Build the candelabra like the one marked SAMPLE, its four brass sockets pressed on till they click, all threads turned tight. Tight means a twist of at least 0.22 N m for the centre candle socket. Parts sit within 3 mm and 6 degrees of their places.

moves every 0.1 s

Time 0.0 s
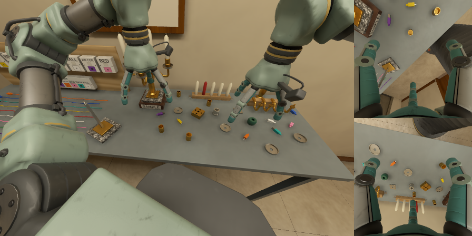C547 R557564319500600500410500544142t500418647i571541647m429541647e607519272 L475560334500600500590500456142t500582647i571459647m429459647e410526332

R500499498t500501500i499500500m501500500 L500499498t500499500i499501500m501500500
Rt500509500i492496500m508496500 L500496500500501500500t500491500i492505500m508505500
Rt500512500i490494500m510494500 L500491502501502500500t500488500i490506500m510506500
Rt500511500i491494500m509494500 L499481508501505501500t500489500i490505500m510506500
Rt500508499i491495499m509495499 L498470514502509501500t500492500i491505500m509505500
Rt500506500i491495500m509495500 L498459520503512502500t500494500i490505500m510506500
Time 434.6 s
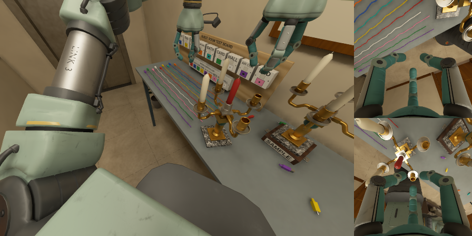C547 R558531325503600498561496421033t500475646i522512646m479513647e586493268 L510547379497600499551501414036t500526647i522487646m478487647e461503332

R551454462500517500500
R551455462500517500500
R552460461500517500500
R554466461500517499500
R557476460500517499500e522492463
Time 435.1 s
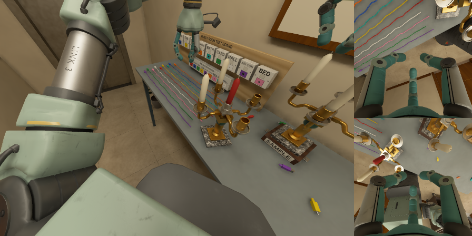C547 R579515311502600497540497409033t500475646i522512646m479513647e593484251 L510547379497600499551501414036t500526647i522487646m478487647e461503333

R561485459500517499500
R563493459500517500500
R565497458499517500500
R564499458499517500500
R564500458499517499500
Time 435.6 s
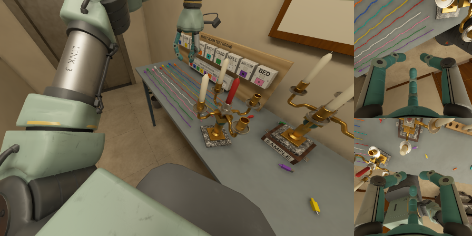C547 R604512295501600496518496402033t500475646i522512646m479513647e604483235 L510547379497600499551501414036t500526647i522487646m478487647e461503333

R563502459500517499500
R562506460500517499500
R559516462500517499500
R556526464499517499500
R553537467499517499500
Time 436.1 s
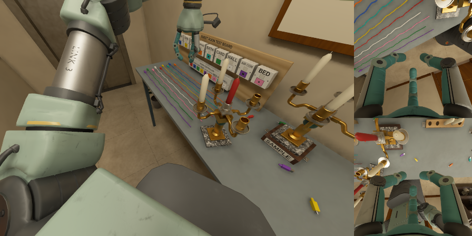C547 R628518280501600496495496400033t500475646i522512646m479513647e613487221 L510547379497600499551501414036t500526647i522487646m478487647e461503333

R551544469499517499500
R549548470500517499500
R548549470500517499500e533541477
R548548470500517499500e530542478
R548549470500517499500
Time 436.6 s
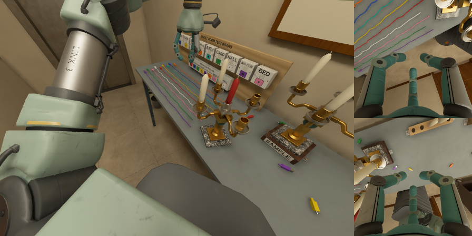C547 R648537269501600495471496404033t500475646i522512646m479513647e626502210 L510547379497600499551501414036t500526647i522487646m478487647e461503333

R548548470500517499500
R548549471499517499500
R548549471499517499500
R548549470499517499500
R548549470500516499500
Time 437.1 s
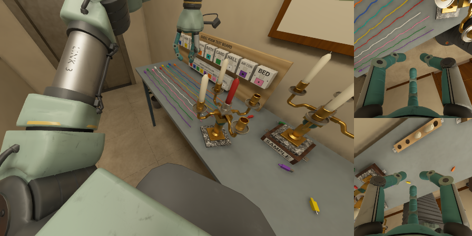C547 R668558257500600494450495414033t500475646i522512646m479513647e634517202 L510547379497600499551501414036t500526647i522487646m478487647e461503333

R548548470500517499500
R548548470500517499500
R548548470500517498500e510532502
R547547471499516498500e509529509
R544545472499515498500
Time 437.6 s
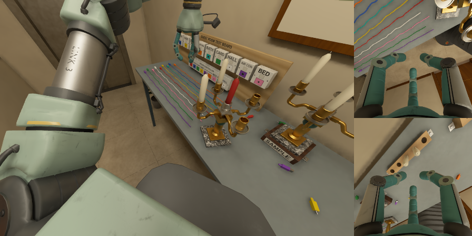C547 R688577246500600494432495427033t500475646i522512646m479513647e637529200 L510547379497600499551501414036t500526647i522487646m478487647e460503333

R535536477499512499500
R525526483500509499500
R514514490500506499500
hold
hold
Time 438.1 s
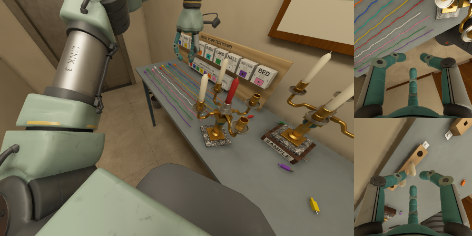C547 R696586241500600493424495435033t500475646i522512646m479513647e639535204 L510547379497600499551501414036t500526647i522487646m478487647e460503333

hold
R498498499
hold
hold
hold
R496497500
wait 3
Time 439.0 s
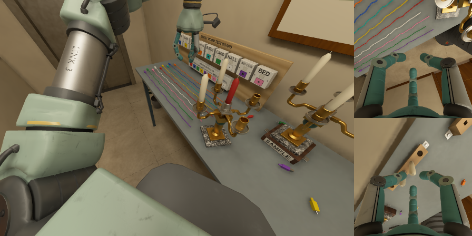C547 R696586241500600493424495435033t500475646i522512646m479513647e639535203 L510547379497600499551501414036t500526647i522487646m478487647e461503333

R497504499
R497512499
R497524498
R497533498
R497536498
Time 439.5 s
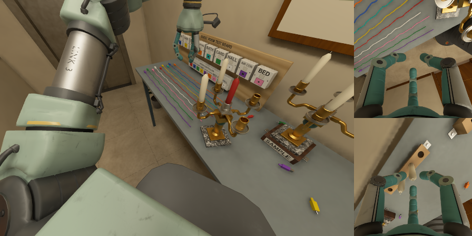C547 R696594241500600493424495435033t500475646i522512646m479513647e639538202 L510547379497600499551501414036t500526647i522487646m478487647e461503333

R497533499
R498524499
R498515500
hold
hold
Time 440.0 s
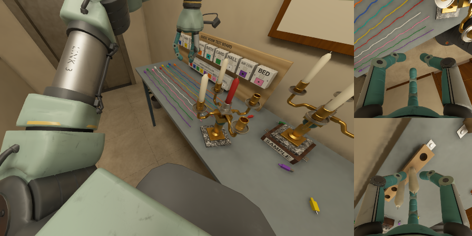C547 R696603241500600493424495435033t500475646i522512646m479513647e640542201 L510547379497600499551501414036t500526647i522487646m478487647e460503333

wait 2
Rt500503500i497498500m503498500
R498498499t500504500i496498500m504497500
Rt500504500
Rt500504500i496498500m504497500
Rt500504500i496498500m504497500
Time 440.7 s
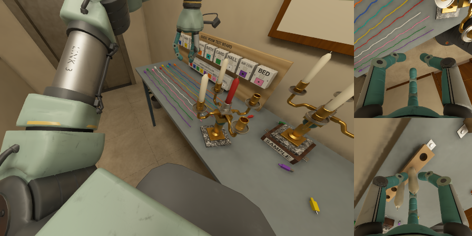C547 R696603241500600493424495435025t500480646i518510646m483510647e640543200 L510547379497600499551501414036t500526647i522487646m478487647e460503333

Rt500504500i496498500m504498500
Rt500504500i496498500m505498500
Rt500504500i496498500m505498500
Rt500502499i497498498m503498498
Rt500507496i490494494m510494494
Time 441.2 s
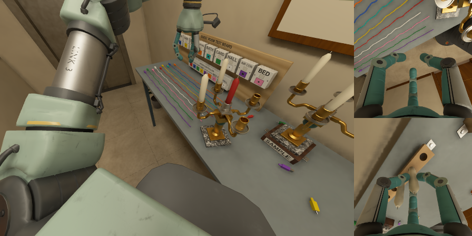C547 R696603241500600493424495435017t500484647i515509647m486508647e640543200 L510547379497600499551501414036t500526647i522487646m478487647e461503333

Rt500512493i483490489m516490489
Rt500514493i482490489m518489489
hold
R498495499m517490489
R498490499
R497482499
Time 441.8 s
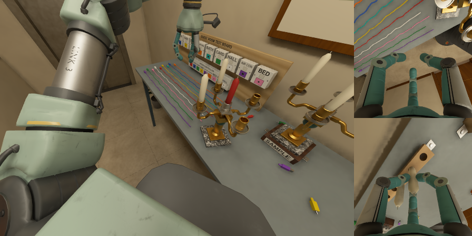C547 R695602241500600493424495435014t500485646i513508646m488507646e640542200 L510547379497600499551501414036t500526647i522487646m478487647e460503333

R496474499
R491466499
R486462498
R480462499
R475466501
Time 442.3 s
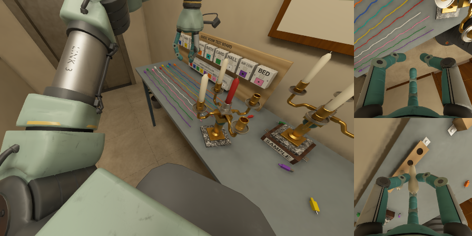C547 R692591240500600493424496435014t500484646i513508646m488507646e639538198 L510547379497600499551501414036t500526647i522487646m478487647e460503333

R467471508500500500500
R459475516
R449477524
R441478530
R436477534
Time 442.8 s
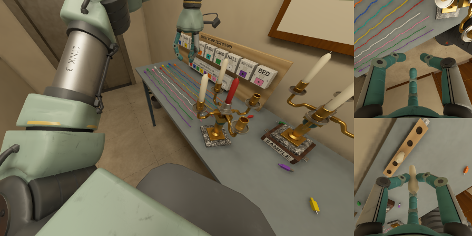C547 R677581247500600493424496435014t500484646i513508646m488507646e638536193 L510547379497600499551501414036t500526647i522487646m478487647e461503333

R434477535
R433477535
R433477535
R434477535
R434477534
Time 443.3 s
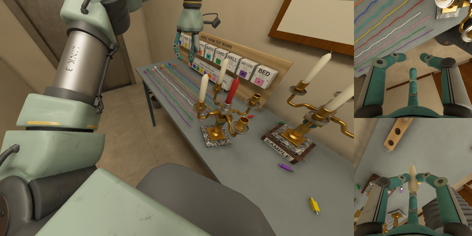C547 R651572261501600493424496435014t500485646i513508646m488507646e638531198 L510547379497600499551501414036t500526647i522487646m478487647e461503333

R434477534
R433476533
R432475532
R432474530e492478542
R432474529e489477545
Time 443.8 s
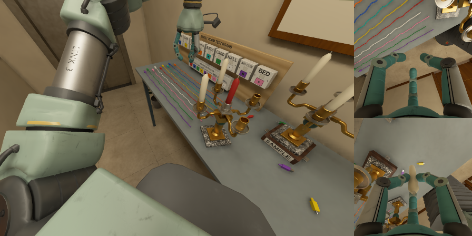C547 R625563275501600493424496435014t500485646i513508646m488507646e636524212 L510547379497600499551501414036t500526647i522487646m478487647e461503333

R432474529
R432474529t500514493m516489490
R432475529
R432474530
R432474529
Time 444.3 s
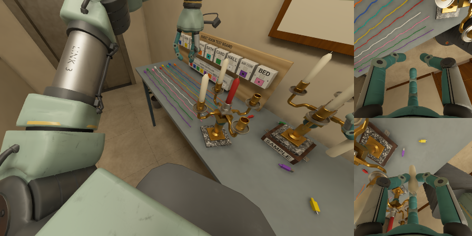C547 R599554287501600493424496435014t500485646i513508646m487507646e630515231 L510547379497600499551501414036t500526647i522487646m478487647e461503333

R432474529
R432475529
R432475529
R433475529
R433476528
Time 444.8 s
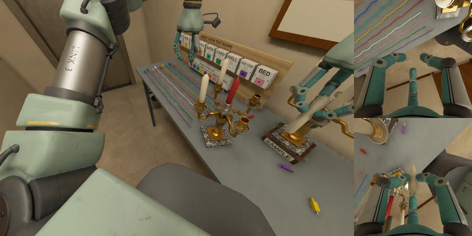C547 R573544299501600493424496435014t500485646i513508646m487507646e616506252 L510547379497600499551501414036t500526647i522487646m478487647e461503333

R433479527
R433487523
R437496519i484490490
R448503513
R462506508
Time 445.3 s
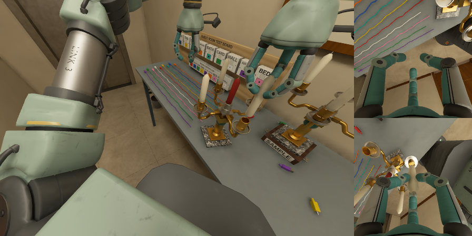C547 R548539308501600493424496435014t500484646i513508646m487507646e598502268 L510547379497600499551501414036t500526647i522487646m478487647e461503332

R477504503
R489502500
hold
hold
hold
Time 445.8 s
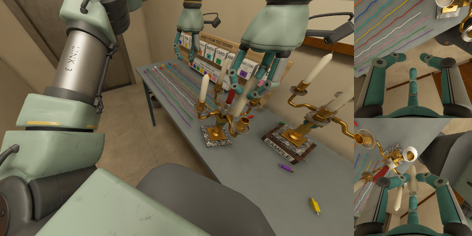C547 R542541309500600493424496435014t500484646i513508646m487507646e594503271 L510547379497600499551501414036t500526647i522487646m478487647e461503332

hold
hold
hold
R502500498
R503500498
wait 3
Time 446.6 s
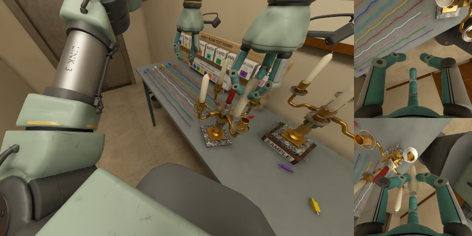C547 R542541309500600493424496435014t500484646i513508646m487507646e594503271 L510547379497600499551501414036t500526647i522487646m478487647e461503332

hold
R503499497
R507500495501500500500
R513501493502500499500
R518502491
R518504491502500499500e517508493
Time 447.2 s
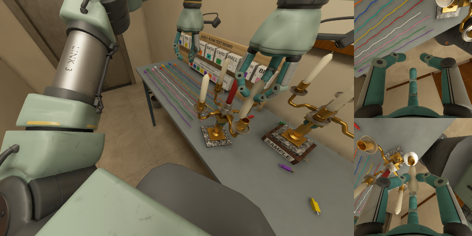C547 R547542308501600495424497435014t500484646i513508646m487507646e597503269 L510547379497600499551501414036t500526647i522487646m478487647e461503332

R515506492
R509508495501500500500
R504508497
R501507498
R500505498
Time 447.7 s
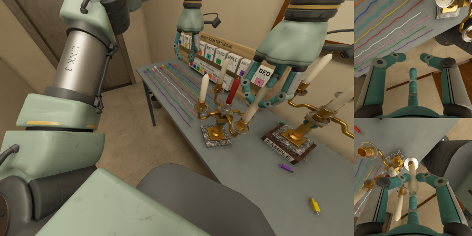C547 R549545307501600496424498435014t500484646i513508646m487507646e602507268 L510547379497600499551501414036t500526647i522487646m478487647e461503333

hold
hold
hold
R500503499
R500506499
R501509499
